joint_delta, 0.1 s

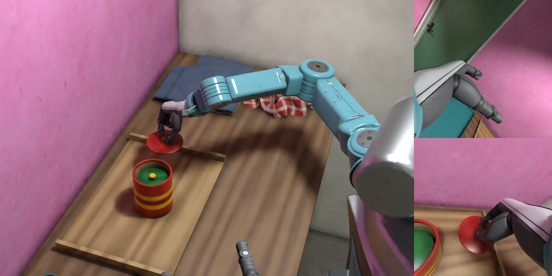R joints 88 82 -68 107 53 -73 90, 565 -492 934, 30 17 -94, 56 -83 2, 3, tips 15 34 124, 15 61 125, 7 44 67. L joints 84 49 -12 132 63 -79 124, 490 180 1281, 43 -90 -5, -90 -43 3, 96, tips 15 12 123, 21 -106 124, 4 -106 125. Torso joints 191. Base. Camera 517 633 1906, -4 -75 -66, -100 4 1

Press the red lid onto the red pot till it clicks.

R553463533503521404488497t501509497i502491497m500500497 L499500500500500501499500 B500500500
